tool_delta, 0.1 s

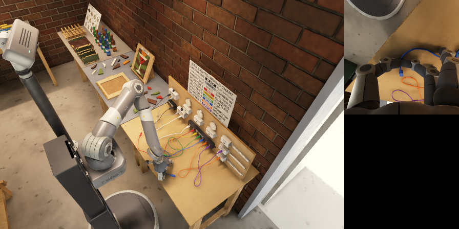R -53 1422 735, 17 98 -2, 24 -2 97, 0, tips 0 -13 159, 30 101 173, 0 6 161, -30 95 176. Base. Camera 2280, 0 74 67, 100 0 0

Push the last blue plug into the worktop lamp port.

R502499502502500499500t500510492i500502499m500484487r500508496 B500500500
